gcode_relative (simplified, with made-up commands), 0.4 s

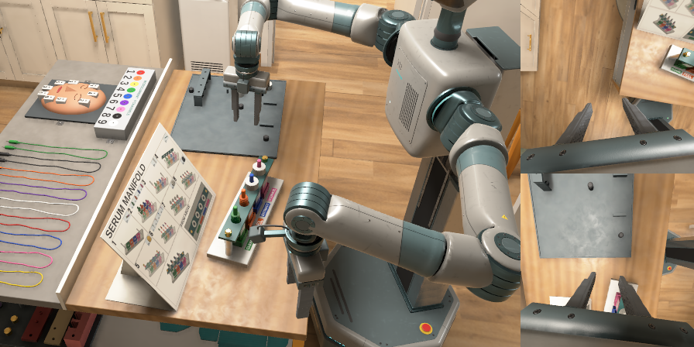R 536 -186 184, 1 0 -100, -90 44 0, 54. L 554 519 277, 0 0 -100, 0 -100 0, 71. Base. Camera 754 1086 1181, -15 -71 -69, -98 19 2

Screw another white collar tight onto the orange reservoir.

T1 G91 G1 X-9.9 Y-94.2 Z-24.3 A0.4 B-0.1 C12.7 S53.9
